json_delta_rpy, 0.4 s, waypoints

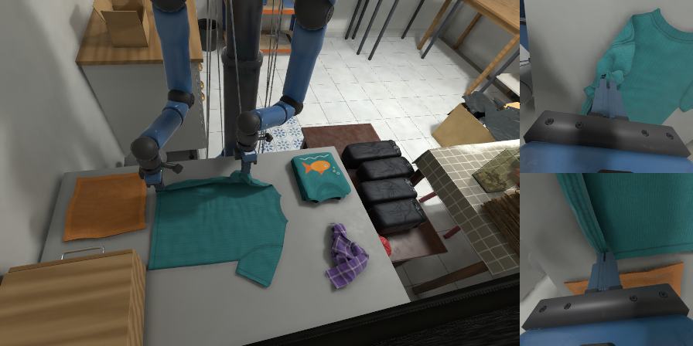R 419 -254 48, -2 -1 -100, 98 20 -3, 2. L 345 61 105, 10 3 -99, 93 35 10, 3. Base. Camera 933 63 900, -59 5 -81, -5 99 10

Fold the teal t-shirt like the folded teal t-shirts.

{"right": {"position": {"x": 17.1, "y": 3.9, "z": 1.0}, "rotation": {"roll": -0.5, "pitch": 2.0, "yaw": 0.0}, "grip": 0.04}, "left": {"position": {"x": 44.0, "y": 9.7, "z": -2.1}, "rotation": {"roll": 0.3, "pitch": 1.7, "yaw": -12.4}, "grip": 0.05}, "base": {"forward": 0.0, "left": -0.1, "turn_left": 0.0}}
